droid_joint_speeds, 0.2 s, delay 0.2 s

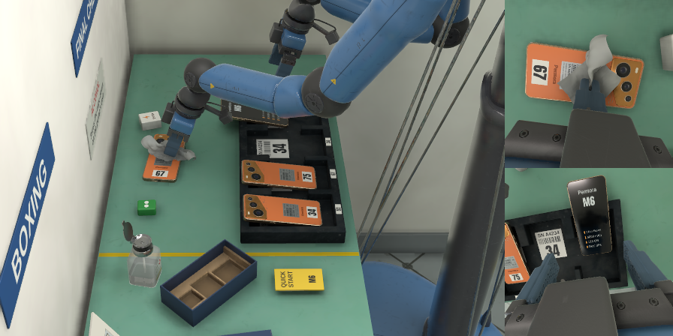R joints -13 -15 128 1 -96 -2, 386 -145 959, 28 8 -96, 26 -97 0, 94. L joints -23 22 59 -10 -64 33, 593 32 826, 34 3 -94, 11 -99 1, 2. Torso joints 781. Base. Camera 106 1387 1965, 16 -75 -64, -97 -23 2

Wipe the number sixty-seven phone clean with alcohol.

[0.00, 0.00, 0.00, 0.00, 0.00, 0.00, 0.00, -0.02, 0.30, -0.46, -0.02, 0.15, 0.05, 1.00, 0.000, 0.000, 0.000, 0.00]
